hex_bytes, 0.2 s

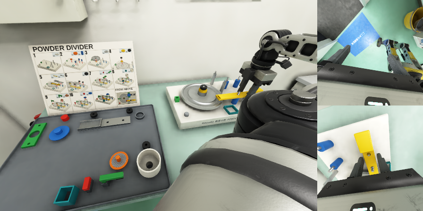R 372 320 436, 0 100 0, 17 0 -98, 39. L -428 224 -287, 0 100 0, 68 0 73, 110. Base. Head -47 42. Camera 422, 0 67 74, 100 0 0

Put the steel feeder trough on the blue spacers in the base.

7FF80B7C4800800800996800800800800800800000800800800800800
